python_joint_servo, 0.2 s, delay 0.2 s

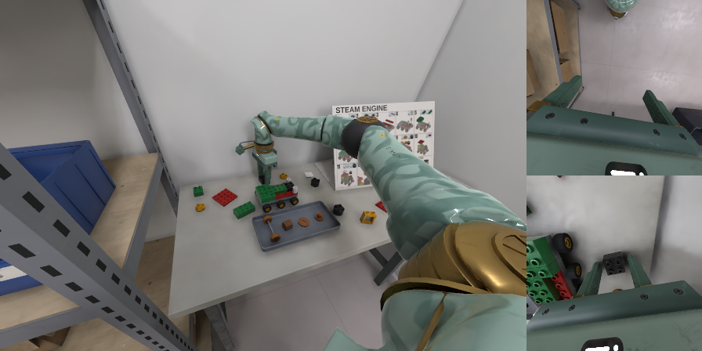R joints 109 53 -101 69 -116 100 -90, 611 -428 20, -1 0 -100, 97 -26 -1, 46. L joints 75 140 -54 139 147 -99 94, 225 463 152, 0 -1 -100, -86 50 0, 110. Torso joints 181. Base. Head -42 36. Camera 205 -59 428, 60 -54 -59, -67 -74 0
right.servo_j([1.907, 0.933, -1.763, 1.209, -2.025, 1.743, -1.577])
right.gripper.move(0.046)
left.servo_j([1.314, 2.441, -0.939, 2.420, 2.567, -1.726, 1.648])
left.gripper.move(0.110)
torso.move(0.181)
base.move(0.000, 0.000, 0.000)
head.move(-0.733, 0.627)

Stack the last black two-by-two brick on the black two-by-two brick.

right.servo_j([1.900, 0.931, -1.762, 1.205, -2.024, 1.736, -1.575])
head.move(-0.733, 0.626)
